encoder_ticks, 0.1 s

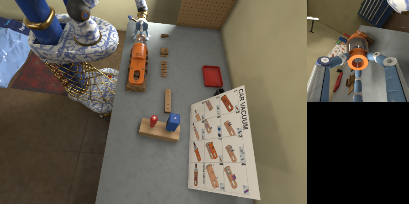R joints -52 62 -7 102 -43 94 -15, 377 63 842, 4 -100 -5, 0 5 -100, 43, tips 0 -29 145, 26 18 147, -23 14 145. Torso joints 469. Base. Camera 438 -756 1582, 5 44 -90, 99 5 8
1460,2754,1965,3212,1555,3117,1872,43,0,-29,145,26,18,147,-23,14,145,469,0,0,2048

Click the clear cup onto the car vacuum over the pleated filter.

1456,2757,1968,3199,1558,3125,1869,26,0,-9,137,-2,0,131,0,0,132,469,0,0,2048
